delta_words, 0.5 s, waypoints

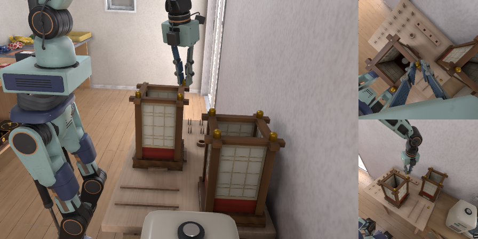R 29 256 891, 13 97 20, 84 0 -54, 19. Base. Camera 601, 2 41 91, 100 -4 0

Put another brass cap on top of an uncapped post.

R left 6 down 14 away 124 tipaway 0 close 11 B500500500
